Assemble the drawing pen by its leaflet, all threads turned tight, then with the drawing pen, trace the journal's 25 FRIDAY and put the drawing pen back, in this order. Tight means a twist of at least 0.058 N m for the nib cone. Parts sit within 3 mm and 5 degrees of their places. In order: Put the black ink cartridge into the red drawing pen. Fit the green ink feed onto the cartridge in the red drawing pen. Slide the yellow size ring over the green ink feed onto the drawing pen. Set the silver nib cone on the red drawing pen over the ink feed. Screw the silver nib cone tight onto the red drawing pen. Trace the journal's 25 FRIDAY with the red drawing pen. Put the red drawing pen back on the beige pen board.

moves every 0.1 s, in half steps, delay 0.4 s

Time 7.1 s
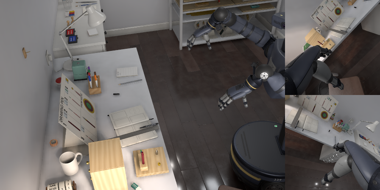C538 R566731647500600500400500509096t515488623i521606624m504606625r487607622l472604602e620719710 L590745534500600500600500491096t515512623i521394624m504394625r487393622l472396602e675738503

hold
R500498500 L500498500
R500492500e500494500 L500492500e500494500
R500486500e500486500 L500484500e500486500
R501478501e499478501 L500478500e500478500
R501472501e499472501 L501472501e500472500
R500466500e500464500 L501464501e500466500
R500460500e501460499 L500458500e500460500
R500452500e503456497 L500452500e501452501
R500448500e503454497 L500450500e503448503
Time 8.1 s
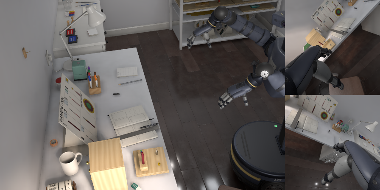C538 R566727647500600500400500509096t515488623i521606624m504606625r487607622l472604602e620715710 L590741534500600500600500491096t515512623i521394624m504394625r487393622l472396602e675734503

R501452501e501454499 L501452501e501452501
R501454501e500456500 L501456501e500456500
R500458500e500458500 L500458500e500458500
R500460500e500458500 L500458500e500458500
R500458500e500458500 L500458500e500458500
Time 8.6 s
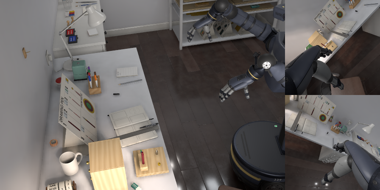C538 R566715647500600500400500509096t515488623i521606624m504606625r487607622l472604602e620703710 L590729534500600500600500491096t515512623i521394624m504394625r487393622l472396602e676721504

R500456500e500458500 L500458500e500458500
R500458500e500458500 L500460500e500460500
R500458500e500458500 L500458500e500458500
R500458500e499458501 L499458501e500458500
R501456501e499456501 L500456503e500456500
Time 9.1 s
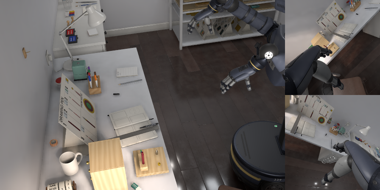C538 R566704647500600500400500509096t515488623i521606624m504606625r487607622l472604602e620692710 L590718534500600500600500491096t515512623i521394624m504394625r487393622l472396602e676710504

R501456501e500456500 L501454501e500456500
R500456500e500458500 L500456500e500458500
R500458500e500458500 L500458500e500460500
R500460500e500458500 L500460500e500460500
R500460500e501460501 L500460500e500460500
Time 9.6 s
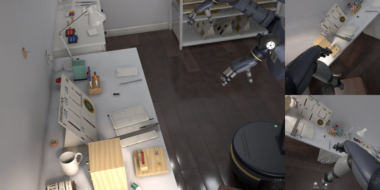C538 R566692647500600500400500509096t515488623i521606624m504606625r487607622l472604602e620680710 L589706534500600500600500491096t515512623i521394624m504394625r487393622l472396602e676698504

R501460501e500460500 L501460501e500460500
R501460501e500460500 L501460501e500460500
R500460500e500460500 L500460500e500460500
R500460500e500460500 L500460500e500460500
R500458500e500460500 L500456500e500458500
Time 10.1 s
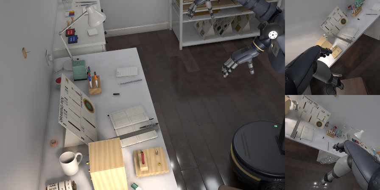C538 R566681647500600500400500509096t515488623i521606624m504606625r487607622l472604602e620670710 L589695534500600500600500491096t515512623i521394624m504394625r487393622l472396602e676688504

R500458500e500460500 L500458500e500460500
R500460500e499460501 L501460501e500462500
R501460501e499458501 L501460501e500462500
R501458501e500458503 L500458500e500458500
R500456500e500456500 L500456500e500454500
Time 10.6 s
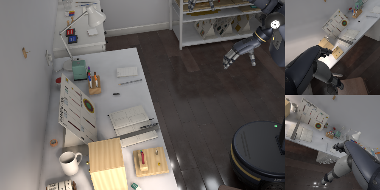C538 R566670647500600500400500509096t515488623i521606624m504606625r487607622l472604602e620659710 L589684534500600500600500491096t515512623i521394624m504394625r487393622l472396602e676677504

R500454500e500454500 L500454500e500454500
R500454500e500454500 L500454500e500454500
R501454501e500456500 L500454500e500454500
R499458501e500458500 L501456501e500458500
R499460501e500458500 L501458501e500460500
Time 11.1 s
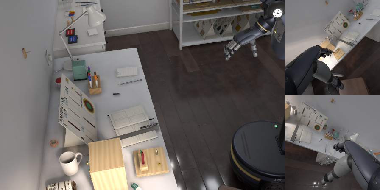C538 R566659647500600500400500509096t515488623i521606624m504606625r487607622l472604602e620647710 L590673534500600500600500491096t515512623i521394624m504394625r487393622l472396602e676665504

R500458500e500458500 L500458500e500458500
R501458501e500458500 L500458500e500458500
R501462501e499462501 L500462500e499464499
R500470500e499464504 L501470501e497472497
R500476500e499472504 L500478500e499478496
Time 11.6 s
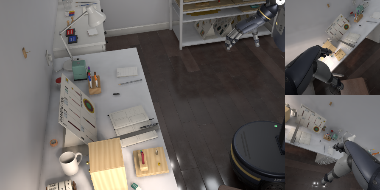C538 R566646647500600500400500509096t515488623i521606624m504606625r487607622l472604602e620636710 L590660534500600500600500491096t515512623i521394624m504394625r487393622l472396602e676654504

R500486500e499482501 L500484500e499486499
R500492500
hold
hold
hold
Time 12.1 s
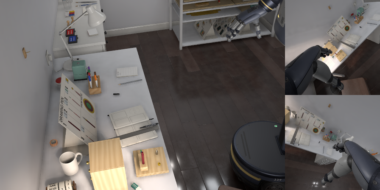C538 R566639647500600500400500509096t515488623i521606624m504606625r487607622l472604602e620628710 L590653534500600500600500491096t515512623i521394624m504394625r487393622l472396602e675647503

hold
Ri499500500m500491500r500498500
Ri497500500m500470494r500475500l501490505
Ri495500500m501447474r501445484l504460505
Ri495500500m502450453r502441459l507438483
Rm502470457r502462446l506448456
Rr501488462l503476456
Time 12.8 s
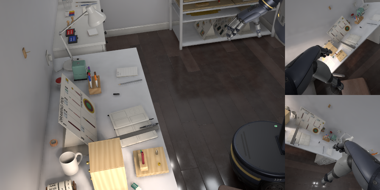C538 R566639647500600500400500509096t515488623i521606624m504601625r487605622l472604602e620627710 L590653534500600500600500491096t515512623i521394624m504394625r487393622l472396602e675647503

Rr501499484l500498474
Rm500500498l500501494
Rr500500499l501500498
Rr500500499l501500498
Li501500500r500513502l500503502
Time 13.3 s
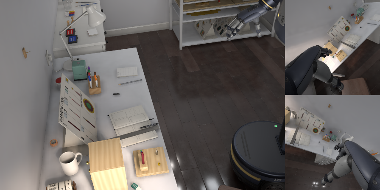C538 R566639647500600500400500509072t515488623i515605624m506543575r489540568l479538565e620627710 L590653534500600500600500491096t515512623i521394624m504394625r487393622l472396602e675647503

Li502500500m501500500r501546492l502524507
Li502500500m502500500r502561468l506556494
Lr502549450l507561465
Lr502521458l504538454
Ll501509465
Ll500499488
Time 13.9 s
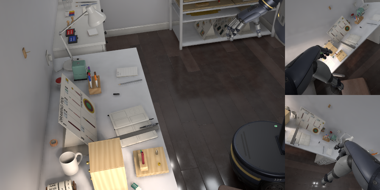C538 R566639647500600500400500509072t515488623i515605624m506544574r490540566l479539560e620627710 L590653534500600500600500491096t515512623i522395624m505394625r488426620l473411608e675647503

Lr500500495l501499496
Ll501499497
R501502496497500500500 Lr500499497l501500498
R503510489492498497500 Ll500500499
R504518476484496493500 Lr500500499
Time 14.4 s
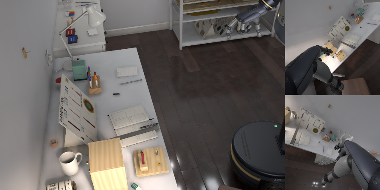C538 R566639647500600500400500509072t515488623i515605624m506544574r490540566l479539560e620627710 L590653534500600500600500491096t515512623i523394624m506394625r490460570l478462562e675647503

R507524465476494490500e490520507
R513530453469494486500e489522509
R518534445460494480500e484534513
R528532435452494475500e482544513
R538528428445494468500e482552516
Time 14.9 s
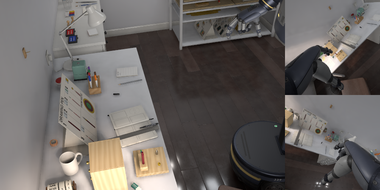C538 R567641643503600492400504507072t515488623i515605624m506544574r490540566l479539560e618630711 L590653534500600500600500491096t515512623i523394624m506394625r490460566l479461560e675647503

R546520425438496461500e482558516
R554508426432500452500e482564516
R561492431428502442500e483574517
R563474439425504431500e487580521
R561456456423506418500e492584523
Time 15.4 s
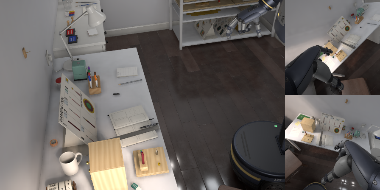C538 R575649624526585453404527496072t515488623i515605624m506544574r490540566l479539560e614642714 L590653534500600500600500491096t515512623i523394624m506394625r490460566l479461560e675647503

R551438477422506405500e494592520
R533430496426506396500e500594520
R509434506433508391500e504586516
R482454501446510390500e506570508
R459480490457512390500e504550501
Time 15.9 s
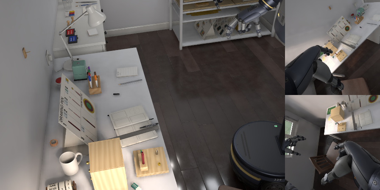C538 R591640607553512416433567467072t515488623i515605624m506544574r490540566l479539560e611663719 L590653534500600500600500491096t515512623i523394624m506394625r490460566l479461560e675647503

R446502483463512390500e503542494
R438520486466510387500e504542496
R431538493464508386500e504540493
R428556499463508384500e506538494
R429574503461508383500
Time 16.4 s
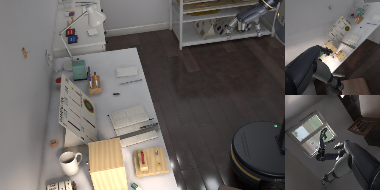C538 R587625606511432428502573431072t515488623i515605624m506544574r490540566l479539560e612679721 L590653534500600500600500491096t515512623i523394624m506394625r490460566l479461560e675647503

R432592506461510383500
R439608507460512384500e507534496
R449622511459514388500e507530496
R462632516457518393500e510532499
R473642521460522395500e511534497
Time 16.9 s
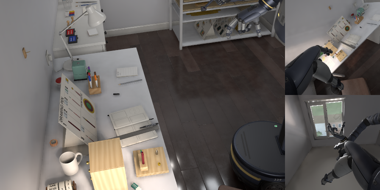C538 R565639606432443454547514413072t515488623i515605624m506544574r490540566l479539560e614689720 L590653534500600500600500491096t515512623i523394624m506394625r490460566l479461560e675647503

R489646523460526401500e510530496
R503646525463530407500e510528496
R517642528466534415500e510526496
R526636531470538422500e510526496
R534628534473540428500e508522494
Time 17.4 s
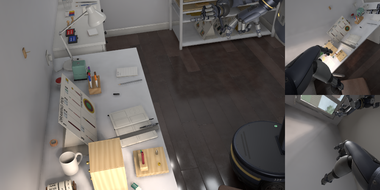C538 R553677611405519476510445417072t515488623i515605624m506544574r490540566l479539560e616698719 L590653534500600500600500491096t515512623i523394624m506394625r490460566l479461560e675647503

R543620534477542435500e508522494
R547608535481542442500e508520494
R551596534486540449500e508520494
R551584534490538456500e508518494
R550574532493536465500e507516496
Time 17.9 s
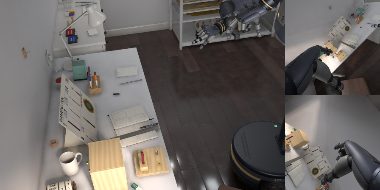C538 R561716619435575488441441445072t515488623i515605624m506544574r490540566l479539560e619705718 L590653534500600500600500491096t515512623i523394624m506394625r490460566l479461560e675647503

R545560531496532470500e507512496
R541550530497528475500e506510497
R535540524499524479500e504508496
R528532520501520484500e503508494
R523522514500514489500e503506497
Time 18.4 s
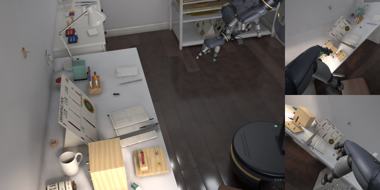C538 R575740629467594495408467478072t515488623i515605624m506544574r490540566l479539560e622710717 L590653534500600500600500491096t515512623i523394624m506394625r490460566l479461560e675647503

R516514510501508493500e501504499
R509506506501504496500e500502497
hold
hold
hold
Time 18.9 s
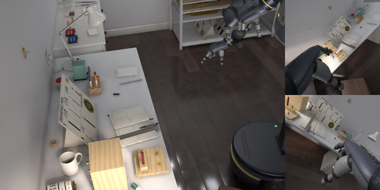C538 R584749634482598499402482496072t515488623i515605624m506544574r490540566l479539560e623712717 L590653534500600500600500491096t515512623i523394624m506394625r490460566l479461560e675647503

hold
L497502503
L490506504501500501500
L483514506503500503500e497500500
L475524509507502504500e499504499
L465534513509502506500e499504499
L459542516510502507500e496506499
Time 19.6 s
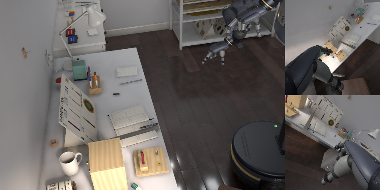C538 R584750634483599499402483496072t515488623i515605624m506544574r490540566l479539560e623712717 L589653534500600500600500491096t515512623i523394624m506394625r490460566l479461560e675646503

L453550519511500508500e496506499
L452558523514500511500e497510497
L451566524517502511500e494510497
R500500500 L451572524520502511500e494512497
L455578526521500513500e494512497
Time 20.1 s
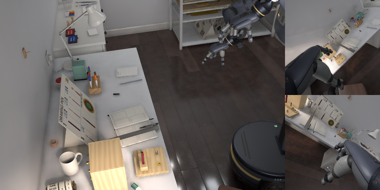C538 R584750634483598499402483496072t515488623i515605624m506544574r490540566l479539560e623712717 L580661537496600507599505490096t515512623i523394624m506394625r490460566l479461560e674647503

L460582526523498514500e497514497
L466584526524498515500e497512497
L475588526526496514500e496508499
L483586523528494514500e497512497
L487586518531492514500e496520496
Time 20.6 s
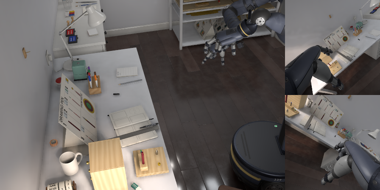C538 R584750634483599499402483496072t515488623i515605624m506544574r490540566l479539560e623712717 L568680545486596523598517491096t515512623i523394624m506394625r490460566l479461560e672649503

L487586518537488517500e491532494
L489594517545484514500e486554494
L496606518552480510500
L507624521557480503500
L523630528557482500500
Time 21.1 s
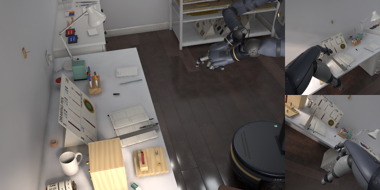C538 R584750635483598499402483496072t515488623i515605624m506544574r490540566l479539560e623712717 L561702551473585546595530502096t515512623i523394624m506394625r490460566l479461560e671655502

L538622538555486498500
L550608544551488497500e494586511
L555594549547492496500e494576514
L555576549544494496500e496566516
L555562546538496496500e499558516
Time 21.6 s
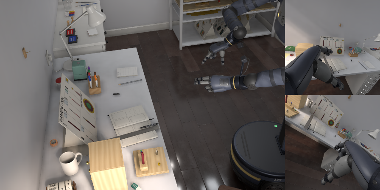C538 R584750634483599499402483496072t515488623i515605624m506544574r490540566l479539560e623712717 L563732559459553574591526532096t515512623i523394624m506394625r490460566l479461560e667678502

L551550542531498497500e500548514
L544538535527500498500
L533524527520500500500
L523516517513500499500
L511508508
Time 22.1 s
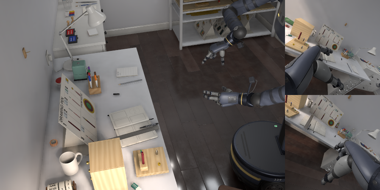C538 R584750634483599499402483496072t515488623i515605624m506544574r490540566l479539560e623712717 L577752572455522587589507545096t515512623i523394624m506394625r490460566l479461560e666695505

hold
hold
hold
B502500501
B507500505
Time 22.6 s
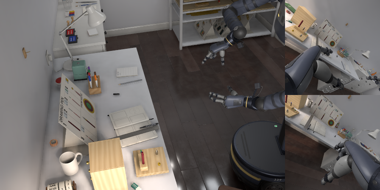C538 R584750634483598499402483496072t515488623i515605624m506544574r490540566l479539560e623712717 L584757577455511589589500545096t515512623i523394624m506394625r490460566l479461560e667699507

B515500510
B523500516
B531501522
L496502499 B538501527
B545501531
B551502534
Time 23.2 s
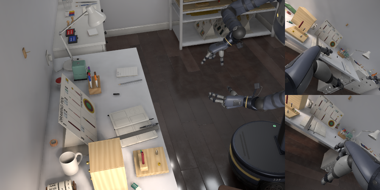C538 R581749633482598499402482495072t515488623i515605624m506544574r490540566l479539560e615712715 L581756575453511588588500547096t515512623i523394624m506394625r490460566l479461560e665699507

B556502540
R497502497 L499502499 B561502541
B565503544
B569503548
B571503548
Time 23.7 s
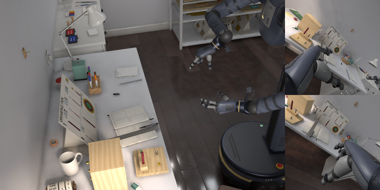C538 R556750618483598497403483482072t515488623i515605624m506544574r490540566l479539560e582712705 L564756561443511581582500558096t515512623i523394624m506394625r490460566l479461560e657699504

B573503549
B573504551
B573504550
B572503548
L501500499 B570503546
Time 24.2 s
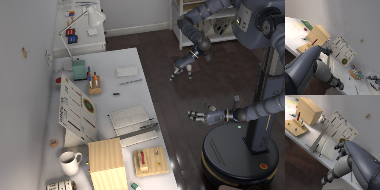C538 R528750596484598494407483467072t515488623i515605624m506544574r490540566l479539560e535712683 L545757541431511571572500570096t515512623i523394624m506394625r490460566l479461560e644699498

B566503546
B562503543
B558503539
B553502536
R501498501 B547502531
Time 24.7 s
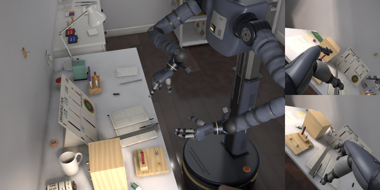C538 R500750565485599491415483451072t515488623i515605624m506544574r490540566l479539560e492712652 L527757513419511557558500582096t515512623i523394624m506394625r490460566l479461560e633699490

B541502527
B534501522
B526501515
L500498503 B518501511
R501498504 B510501507
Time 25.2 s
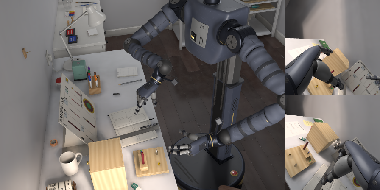C538 R484750538487599490422483439072t515488623i515605624m506544574r490540566l479539560e465712625 L517757491412511546546500589096t515512623i523394624m506394625r490460566l479461560e625699483

hold
hold
hold
hold
hold
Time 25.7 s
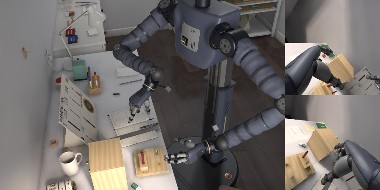C538 R477750528487599489425483436072t515488623i515605624m506544574r490540566l479539560e457712617 L513757483410511542542500591096t515512623i523394624m506394625r490460566l479461560e622699480

hold
hold
hold
B500500500
hold
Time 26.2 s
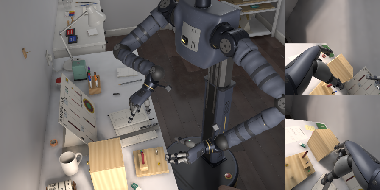C538 R478750529487599489425483436072t515488623i515605624m506544574r490540566l479539560e457712617 L513757483410511542542500591096t515512623i523394624m506394625r490460566l479461560e622699481

hold
hold
hold
hold
hold
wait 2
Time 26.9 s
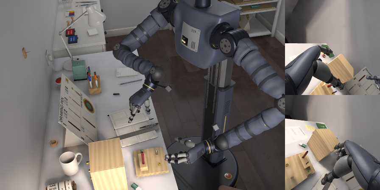C538 R478750529487599489425483436072t515488623i515605624m506544574r490540566l479539560e457712617 L514757483410511541542500591096t515512623i523394624m506394625r490460566l479461560e623699481

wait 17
R500508500e500508500 L500508500e500508500
R500522500e500522500 L500522500e500522500
R500538500e500538500 L500538500e500538500
R500550500e501548501 L500550500e499548501
R500556500e503550503 L500554500e497552503
R500548500e501544501 L499546501e499546501
R499540501e500540500 L500542500e500542500
R499538501e500540500 L500540500e500542500
